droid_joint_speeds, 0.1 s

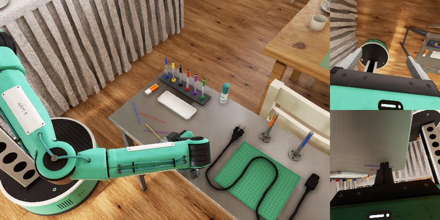R joints -34 67 35 65 116 -104 64, 306 -706 19, 10 74 -66, -99 14 1, 1. L joints 101 -5 -66 65 91 -115 72, 583 -116 391, 0 0 -100, 0 -100 0, 110. Torso joints 596. Camera -11 -1045 821, 42 43 -80, 66 -75 -5

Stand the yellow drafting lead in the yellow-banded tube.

[-0.39, -0.02, 0.69, 0.68, -0.37, 0.10, 0.48, 1.00, 0.00, 0.00, 0.00, 0.01, 0.00, 0.00, 0.00, 0.00, 0.000]
